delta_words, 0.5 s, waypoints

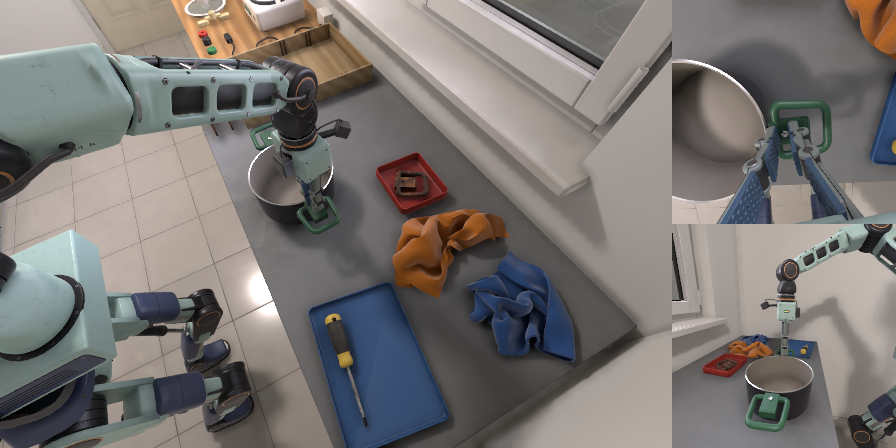R -91 565 409, 0 100 0, 64 0 -77, 15. Base. Camera 680, -6 85 52, 100 7 0

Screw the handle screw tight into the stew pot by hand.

R down 2 near 2 tipaway 0 close 15 B500500500
